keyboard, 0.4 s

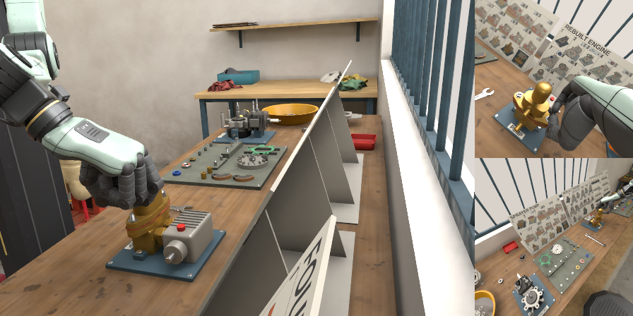R -187 258 546, 5 99 13, 99 -3 -16, 0, tips 22 41 129, 25 68 131, 8 54 76, -14 52 67. Base. Camera 363, -2 32 95, 100 7 0

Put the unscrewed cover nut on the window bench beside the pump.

> a46 f14 s9 e4 x1
